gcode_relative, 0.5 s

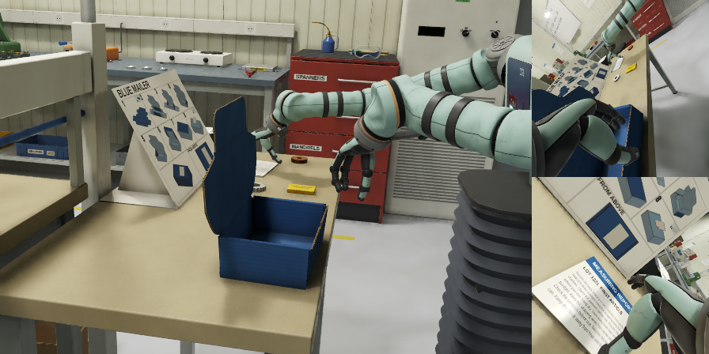R 710 -308 818, 0 -13 -99, 99 -15 2, 81, tips 13 -30 91, 18 108 91, 3 109 93. L 430 270 942, 1 0 -100, -64 77 0, 40, tips 12 -13 105, 18 -66 105, 3 -66 105. Base. Camera 434 1263 1255, 15 -95 -29, -98 -17 4

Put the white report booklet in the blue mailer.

T1 G91 G1 X0.4 Y-2.3 Z-12.3 A0.0 B0.1 C0.5 S80.6
T1 M100 (thumb) -0.1 12.3 9.3
T1 M100 (index) 0.0 -13.4 9.8
T1 M100 (middle) 0.0 -13.5 9.4
T2 G91 G1 X0.0 Y0.0 Z0.0 A0.0 B0.0 C0.0 S40.2
